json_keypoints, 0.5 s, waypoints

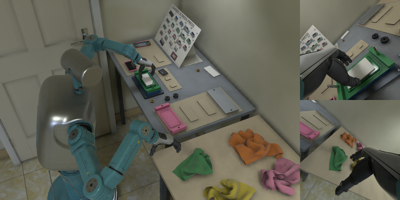R 474 -370 194, 0 0 -100, 100 0 0, 96, tips 15 -12 123, 21 106 124, 4 106 125. L 546 320 89, -1 -2 -100, -98 -18 1, 59, tips 15 -10 125, 21 -84 126, 4 -84 125. Base. Camera 235 -1215 1318, 15 72 -68, 97 -23 -2
{"right": {"points": [474.0, -370.3, 314.0, 416.0, -370.4, 194.0, 532.0, -370.3, 194.0], "thumb": [15.0, -12.0, 123.1], "index": [21.2, 105.6, 124.3], "middle": [4.0, 106.3, 125.3]}, "left": {"points": [546.8, 321.5, 209.2, 506.9, 312.5, 89.7, 584.6, 326.6, 88.8], "thumb": [15.1, -9.7, 124.7], "index": [21.3, -83.6, 125.7], "middle": [3.8, -83.7, 125.1]}, "base": [0.0, 0.0, 0.000]}

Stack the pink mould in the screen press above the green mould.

{"left": {"points": [556.0, 267.6, 242.7, 515.5, 258.1, 123.2, 594.6, 273.1, 122.3], "thumb": [15.1, -8.7, 124.7], "index": [21.3, -84.6, 125.7], "middle": [3.8, -84.7, 125.1]}}
